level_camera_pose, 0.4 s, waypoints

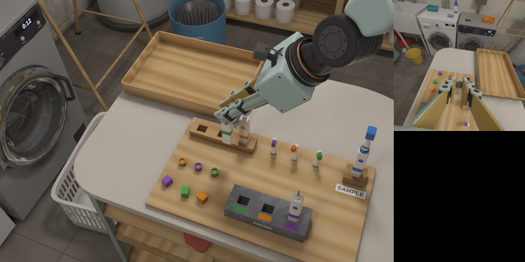R 13 746 655, -58 77 26, 40 0 92, 19. Camera 1839, -6 78 62, 100 8 0
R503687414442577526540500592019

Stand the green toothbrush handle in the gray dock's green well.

R509689382443578525540500592011
